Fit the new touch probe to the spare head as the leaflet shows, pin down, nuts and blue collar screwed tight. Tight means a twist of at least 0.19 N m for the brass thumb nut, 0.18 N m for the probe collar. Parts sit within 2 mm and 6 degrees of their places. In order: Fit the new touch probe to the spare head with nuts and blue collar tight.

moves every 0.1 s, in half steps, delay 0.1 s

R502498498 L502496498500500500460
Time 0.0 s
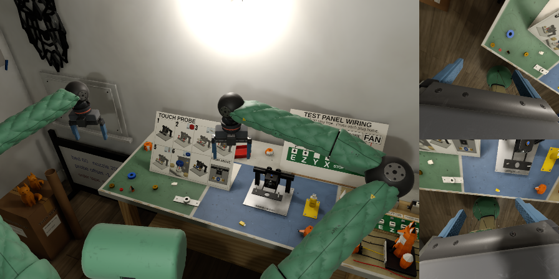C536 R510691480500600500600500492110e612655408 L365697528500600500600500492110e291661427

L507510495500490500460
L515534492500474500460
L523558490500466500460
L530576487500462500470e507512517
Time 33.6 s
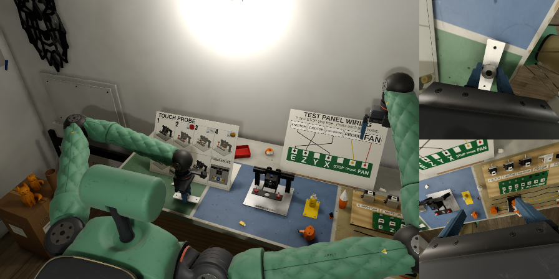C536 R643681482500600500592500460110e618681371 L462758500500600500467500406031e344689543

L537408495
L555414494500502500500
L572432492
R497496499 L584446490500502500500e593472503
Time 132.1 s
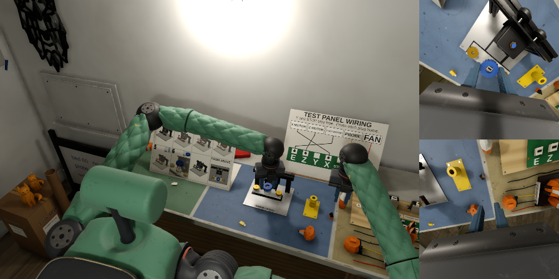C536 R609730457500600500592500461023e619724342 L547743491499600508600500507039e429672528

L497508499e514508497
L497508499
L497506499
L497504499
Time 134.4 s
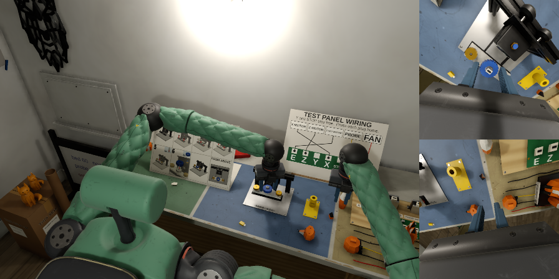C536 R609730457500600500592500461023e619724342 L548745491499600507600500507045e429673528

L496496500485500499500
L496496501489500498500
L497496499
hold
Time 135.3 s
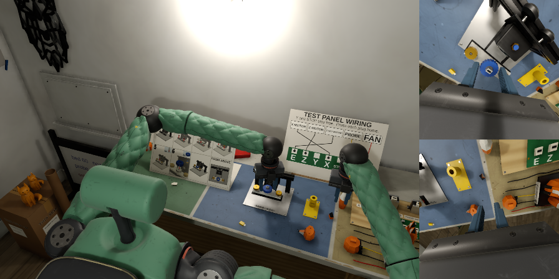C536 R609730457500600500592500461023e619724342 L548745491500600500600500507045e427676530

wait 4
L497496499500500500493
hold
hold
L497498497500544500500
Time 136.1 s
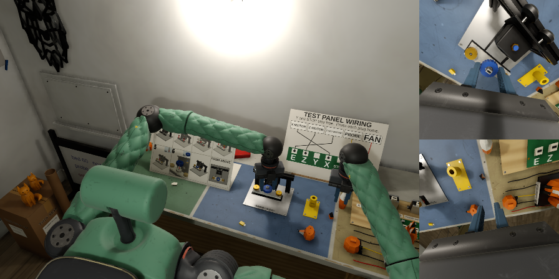C536 R609730457500600500592500461023e619724342 L548745491500600500600500507039e427676530

L497498497500590500500e513536506
L497498499500608500500
L497498499500608500500
L497498499500608500500e513540506
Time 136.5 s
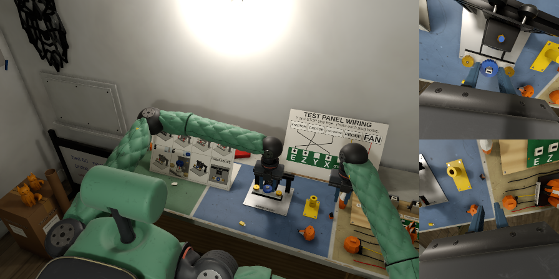C536 R609730457500600500592500461023e619724342 L548745491500600500585500447039e428684533

L497498499500606500500
L497498497500606500500
L497498497500608500500e514536503
L497498497500610500500
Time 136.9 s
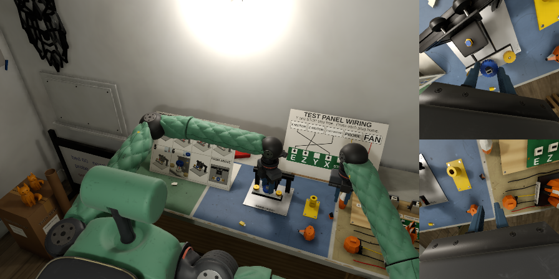C536 R609730457500600500592500461023e619724342 L548745491500600500522500402039e428690534

L497498497500610500500e513532501
L497498497500608500500
L497498497500608500500e513528499
L497498497500608500500
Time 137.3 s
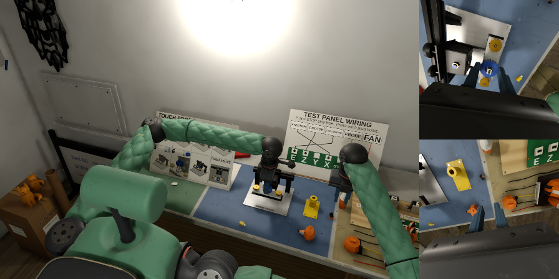C536 R609730457500600500592500461023e618724342 L548745491500600500453500412039e429694535

L497498497500608500500
L497498497500608500500e513528499
L497498497500608500500
L497498497500606500500e512522498
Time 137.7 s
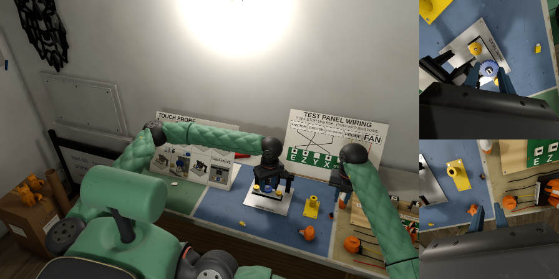C536 R609730457500600500592500461023e618724341 L548745491500600500401500483039e429699536

L497498497500606500500
L497498497500606500500
L497498497500610500500e512524498
L497498497500608500500
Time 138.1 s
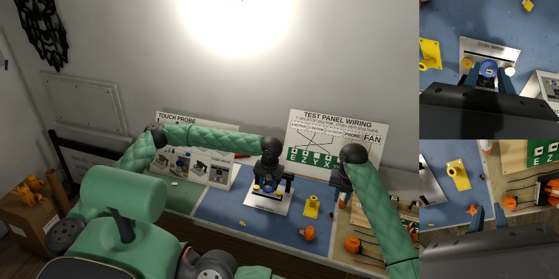C536 R609730457500600500592500461023e619724342 L548745491500600500419500559039e430703536

L497498497500608500500e511516496
L497498497500608500500
L497498497500602500510
L497498497500564500506
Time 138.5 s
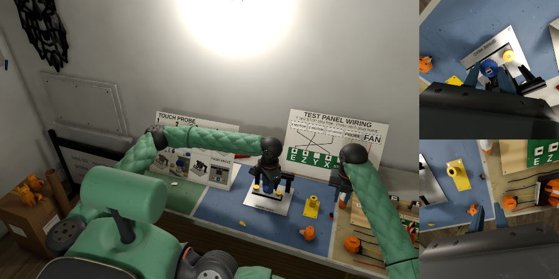C536 R609730457500600500592500461023e619724342 L548745491500600500485500599039e430706536

L497498497500518500500
L497496499500460500500e509492495
L497496499500414500500
L497496499500396500500
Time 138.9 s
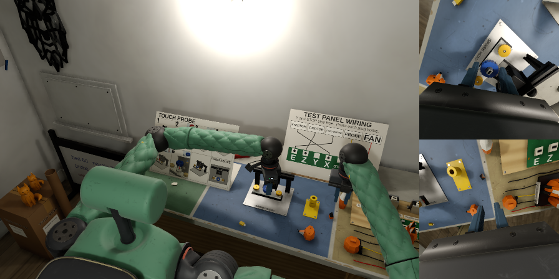C536 R609730457500600500592500461023e619725342 L547745491500600500483500599045e430705536

L497496499500390500500e507494497
L497496499500390500500
L497496499500392500500e507488495
L497498499500394500500
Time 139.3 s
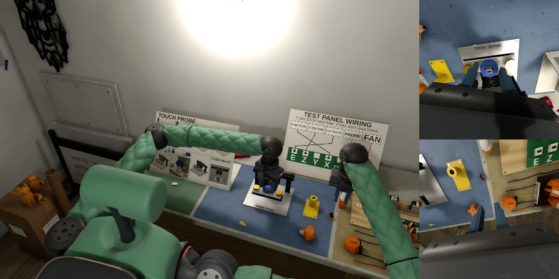C536 R609730457500600500592500461023e618724341 L547745491500600500417500556045e430702536

L498494501500390500500e506484493
L497496499500388500500
L497496499500390500500
L497496499500390500500e509486495
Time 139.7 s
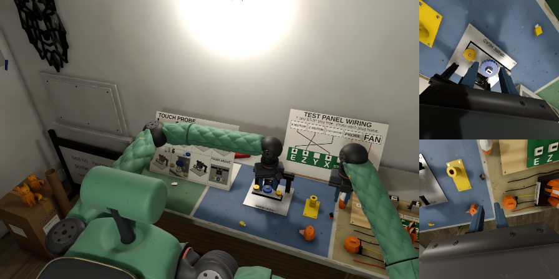C536 R609730457500600500592500461023e619724342 L548745491500600500401500488045e429699536

L497496499500392500500
L497496497500392500500
L497498497500392500500e508484493
L497496499500390500500
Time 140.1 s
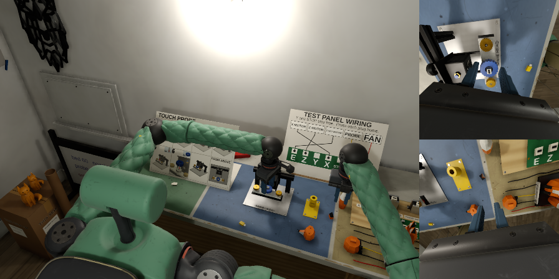C536 R609730457500600500592500461023e618724342 L547745491500600500440500420045e429695535

L497496499500390500500
L497498499500392500500e507480491
L497496499500392500500
L497496499500392500500
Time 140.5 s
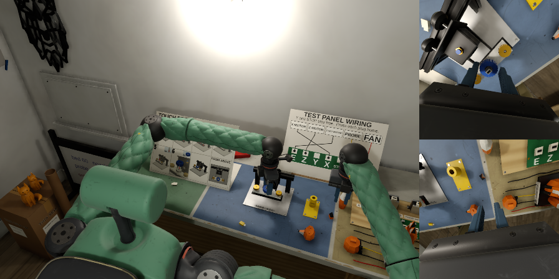C536 R609730457500600500592500461023e619724342 L548745491500600500527500404045e428688534

L497496499500390500500e509478490
L497496499500390500500
L497496499500392500500
L497498499500390500500e508476488
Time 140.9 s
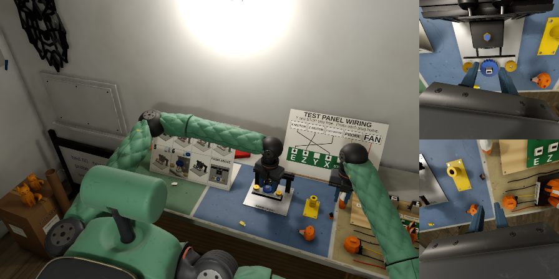C536 R609730457500600500592500461023e619724342 L547745491499600500589500454045e428682532

L497496499500390500500
L497496497502390499500e509468484
L496496500502398499489
L497496499499440498500
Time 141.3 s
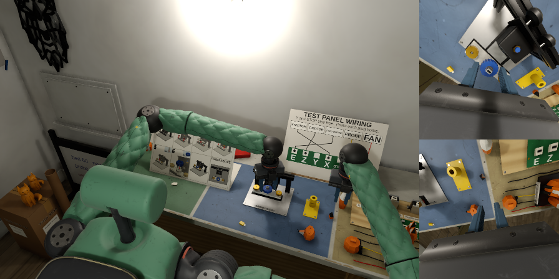C536 R609730457500600500592500461023e619724342 L547745491499600500595501532045e428674529

hold
L497498497500498500500
hold
L497498497500500500493
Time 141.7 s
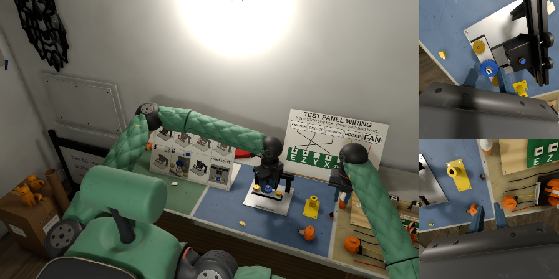C536 R609730457500600500592500461023e619724342 L548745491500600500587500549039e427673529

hold
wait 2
L497498497500546500500e511520502
L497498497500590500500
L497498497500606500500
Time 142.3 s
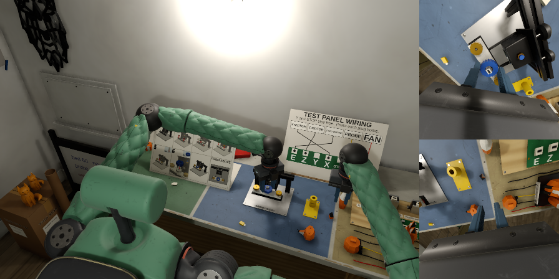C536 R609730457500600500592500461023e619724342 L548745491500600500598500519039e427676530

L497498497500610500500e512546510
L497498497498612501500
L497498497498610501500e514544508
L497498497500610500500
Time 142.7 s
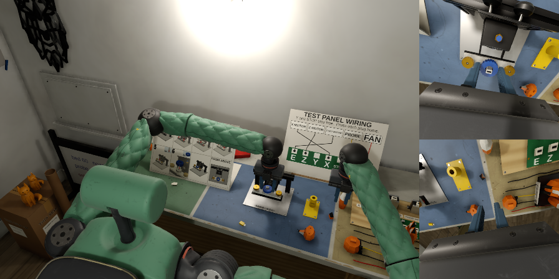C536 R609730457500600500592500461023e619724342 L548745491500600500582500442039e428683533

L497498497500608500500e513542506
L497498497500608500500
L497498497500612500500e513532501
L497498497500612500500
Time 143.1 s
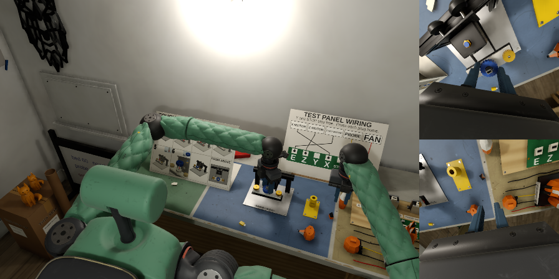C536 R609730457500600500592500461023e619724342 L548745491500600500516500401039e428690534

L497498497500612500500
L497498497500610500500e513534501
L497498497500610500500
L497498497500608500500e513528499
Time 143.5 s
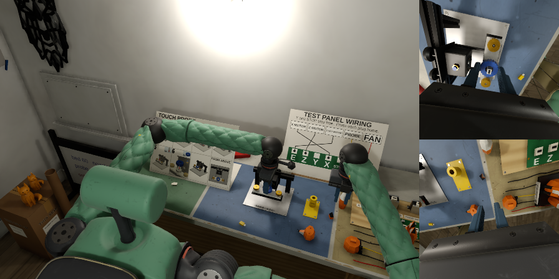C536 R609730457500600500592500461023e619724342 L548745491500600500439500421039e429695535

L497498497500608500500
L497498497500608500500
L497498497500610500500e512524498
L497498497500610500500
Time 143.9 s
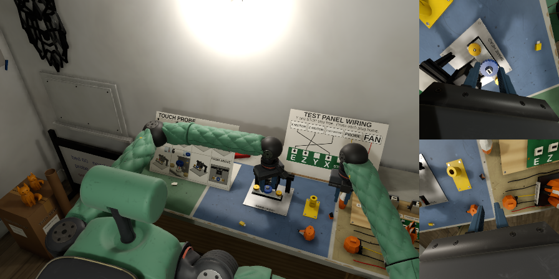C536 R609730457500600500592500461023e619724342 L548745491500600500401500488039e429699536

L497498497500612500500
L497498497500610500500e512522498
L497498497500612500500
L497498497500610500500
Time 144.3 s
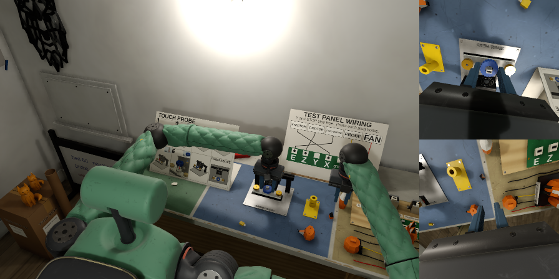C536 R609730457500600500592500461023e619724342 L548745491500600500417500556039e429702536

L497498497500608500500e512522498
L497498497500608500500
L497498497500604500510
L497498497500568500506e511512496
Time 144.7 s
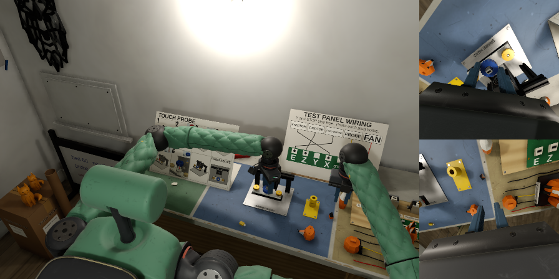C536 R609730457500600500592500461023e618724342 L548745491500600500491500600039e430706536

L497498497500520500500
L497498497500460500500
L497496499500414500500
L498496501500396500500e507490495
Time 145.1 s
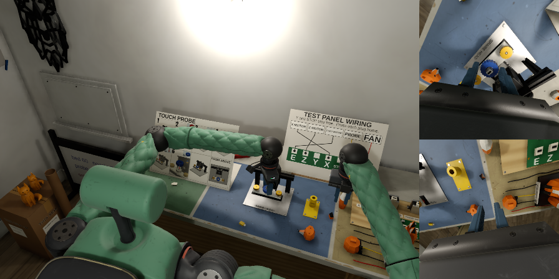C536 R609730457500600500592500461023e618724342 L547746491500600500481500598045e430706536

L498496501500390500500
L497496499500392500500
L497498499500390500500e507490495
L497498499500392500500
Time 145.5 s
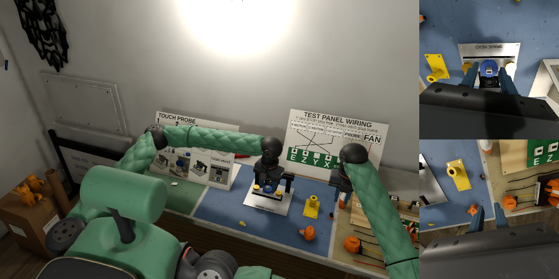C536 R609730457500600500592500461023e619724342 L548746491500600500410500544045e429702536

L497496499502392499500
L497496497500390500500e509488495
L497496497500392500500
L497496499500392500500e508484493
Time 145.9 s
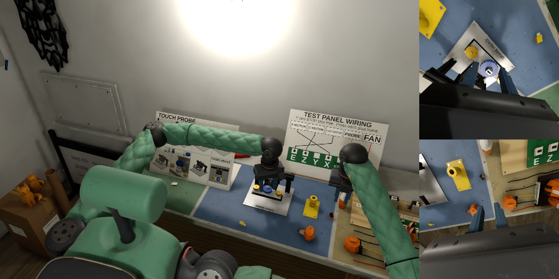C536 R609730457500600500592500461023e619724342 L547745491500600500407500464045e429699536

L497498499500392500500
L498496501500392500500
L497496499500392500500e509486495
L497496499500392500500
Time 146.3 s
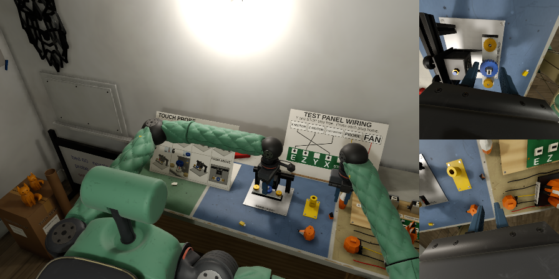C536 R609730457500600500592500461023e619724342 L548746491500600500452500412045e429696535

L497496499500390500500e507476491
L497498499500392500500
L497496499500392500500
L497496499500390500500e508482493
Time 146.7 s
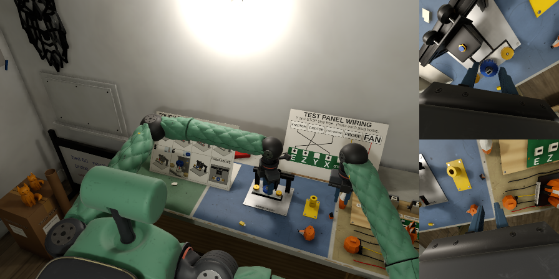C536 R609730457500600500592500461023e619724342 L548746491499600500540500408045e428689534

L495496498500390500500
L497496497502388499500e507474489
L497498499500392500500
L499496498499392498500e508476488
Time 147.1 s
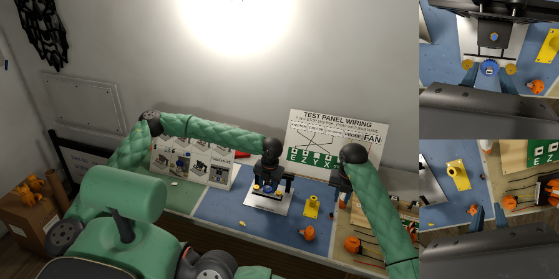C536 R609730457500600500592500461023e619724342 L547746491499600500594501467045e428682532

R497496499 L497496499500392500500
L497496499500392500500e510472486
L497496499500398500489
L497496499500436500500
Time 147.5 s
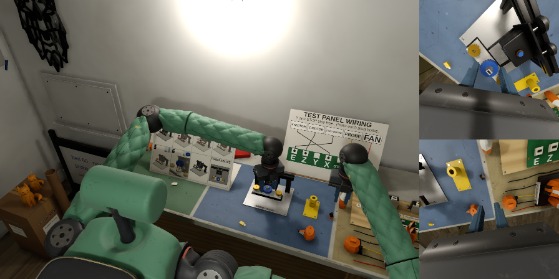C536 R609730457500600500592500461023e619724342 L548745491499600499590501543041e428675530

L497498499502478499500
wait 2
L496498500500500500493
hold
L496498500500500500504
hold
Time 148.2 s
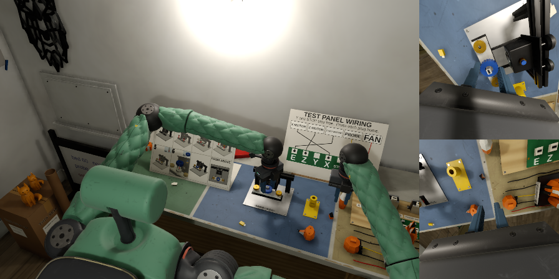C536 R609730457500600500592500461023e619724342 L548745491500600500585500552039e428674529

hold
L496498500500546500500e511522502
L496498500500592500500
L496498500500610500500
L496498500500610500500e512544510
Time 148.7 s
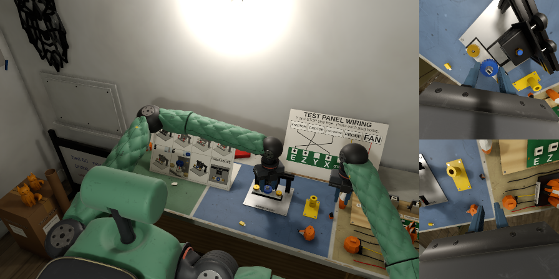C536 R609730457500600500592500461023e619724342 L548746491500600500600500502039e428679531

L497498499500608500500
L497498499500610500500e513540506
L497498499500610500500
L497498499500610500500e512538504
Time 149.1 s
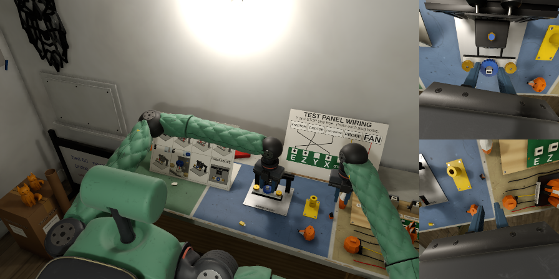C536 R609730457500600500592500461023e619724342 L547746491500600500570500429039e428686533

L497498499500610500500
L497498499500612500500e514538503
L497498499500608500500
L497498499500610500500e513532501
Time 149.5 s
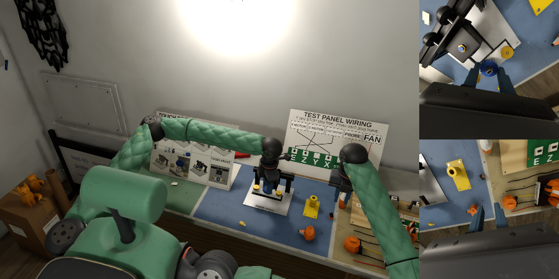C536 R609730457500600500592500461023e619724342 L547746491500600500496500400039e428692535

L497498499500608500500
L497498497500612500500e513528499
L497498497500610500500
L497498497500608500500e514522497
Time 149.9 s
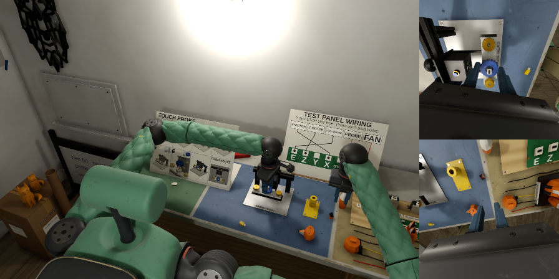C536 R609730457500600500592500461023e619724342 L547746492500600500425500434039e429697535

L497498497500610500500
L497498497500610500500
L497498497500612500500e514524497
L497498497500612500500
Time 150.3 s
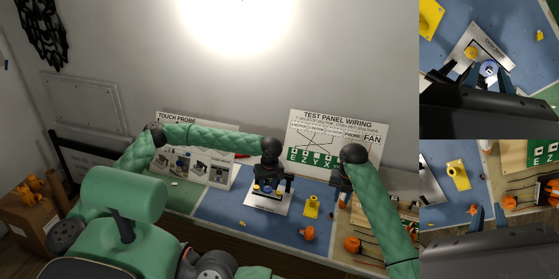C536 R609730457500600500592500461023e619724342 L548746492500600500400500509039e429701536

L497498497500610500500
L497498497500610500500e514520497
L497498497500608500500
L497498497500608500500
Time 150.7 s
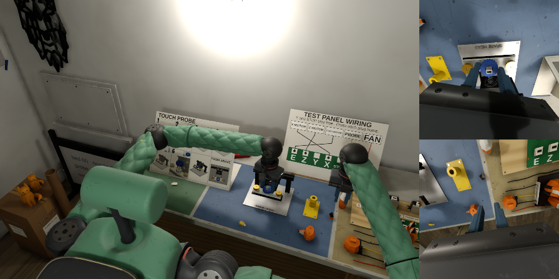C536 R609730457500600500592500461023e619724342 L548746491501600500439500579039e430704536

L495498498500608500500e513516495
L495498498500600500510
L495498498501564502506
L495498498501518502500
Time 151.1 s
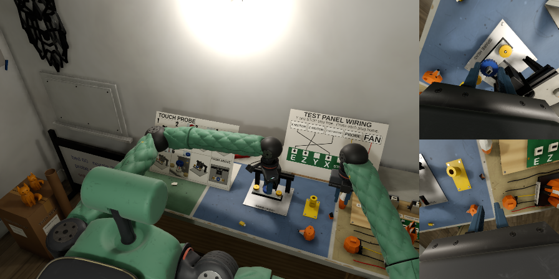C536 R609730457500600500592500461023e619725342 L548746491500600500501500600047e430707536

L497498497500460500500
L499496498500414500500
L499496498500394500500e509488495
L497496499500392500500
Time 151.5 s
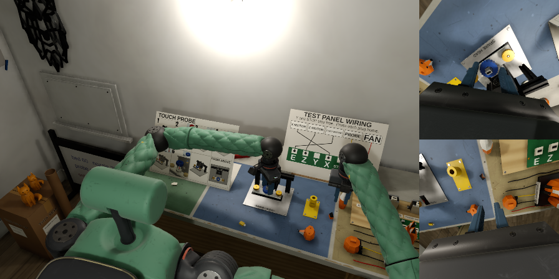C536 R609730457500600500592500461023e619725342 L548746491500600500453500589045e430705536

L497496499500390500500
L497498499500390500500e507490495
L497496499502390499500
L497496499502390499500
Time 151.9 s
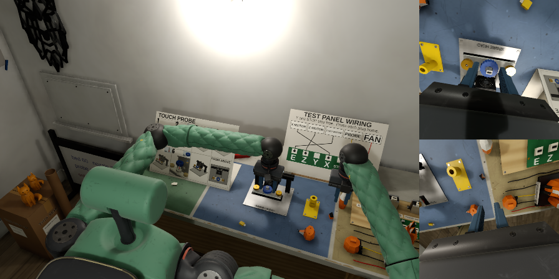C536 R609730457500600500592500461023e619724342 L548746491500600500404500526045e429701536

L497496497500390500500e509490495
L497496499500392500500
L497496499500390500500
L497498499500390500500e507488495
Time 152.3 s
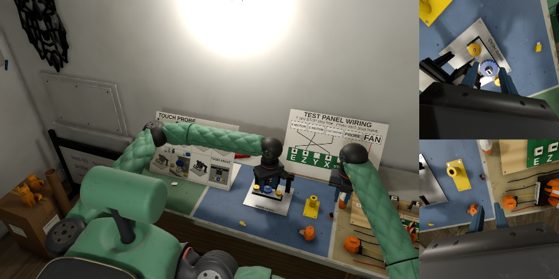C536 R609730457500600500592500461023e619724342 L548746491500600500415500447045e429698535

L497498499500392500500
L497496499500390500500e506482493
L497498497500390500500
L497496499500392500500
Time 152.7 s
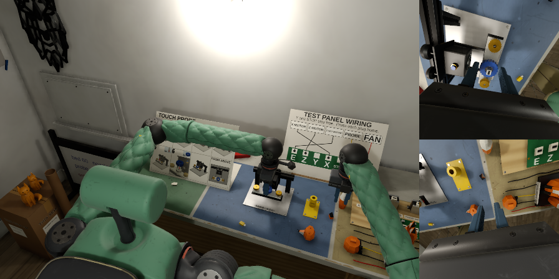C536 R609730457500600500592500461023e619724342 L548746491500600500480500402045e429693535

L497496499500392500500e506482493
L496496500500392500500
L497496499502390499500
L497498499500388500500e507480491
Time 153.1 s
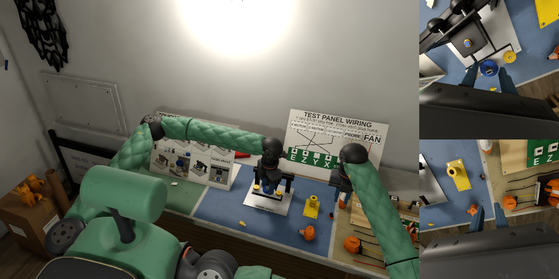C536 R609730457500600500592500461023e619724342 L547746491499600500548500412045e428689534

L497496499499390498500
L497496499502392499500e507476489
L497496497500390500500
L497496499500390500500e510474488
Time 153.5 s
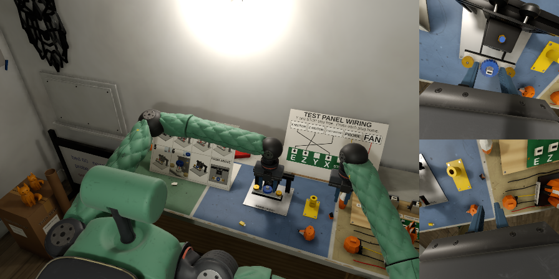C536 R609730457500600500592500461023e619724342 L547746491499600500599501486045e428682532

L497496499500392500500
L499496498499398498489e510472486
L497498499499438498500
hold
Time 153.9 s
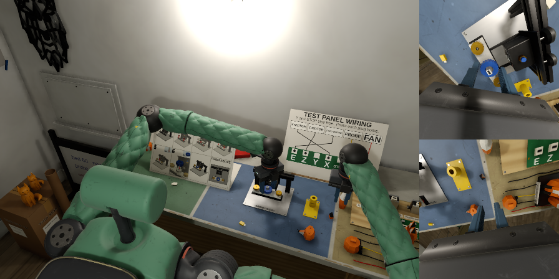C536 R609730457500600500592500461023e619724342 L548746491500600499586500550039e427675530

hold
hold
L496496500500500500493
L496496500500500500504
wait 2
L496496500500546500500
L496496500502592499500
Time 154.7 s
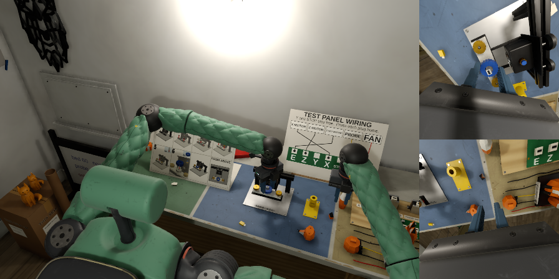C536 R609730457500600500592500461023e619724342 L548746491500600499588500548039e427676530

L496496500500610500500e514542508
L497496499500614500500
L497496499500610500500
L497496499500612500500e515540505
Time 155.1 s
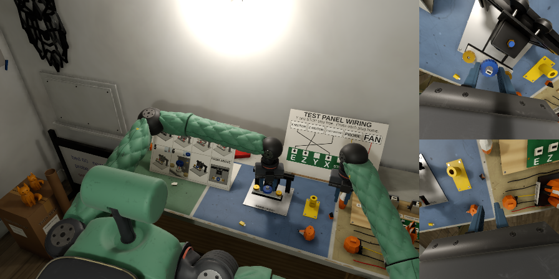C536 R609730457500600500592500461023e619724342 L548746491500600500595500470039e428684533

L497496499500612500500
L497496499500612500500
L497496499500612500500e511532502
L497496499500610500500
